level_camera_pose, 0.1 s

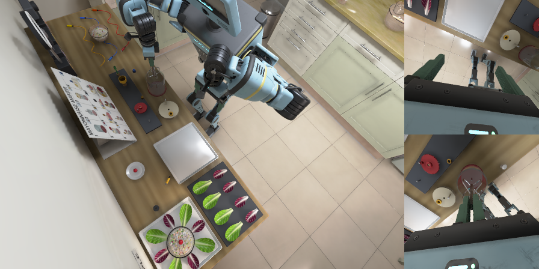R -174 751 690, -1 100 0, -12 0 99, 8. L 90 636 418, 0 100 0, -71 0 70, 110. Base. Camera 1819, 9 92 38, 99 -10 0
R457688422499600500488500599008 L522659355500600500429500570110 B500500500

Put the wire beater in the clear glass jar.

R457689422499600500488500599000
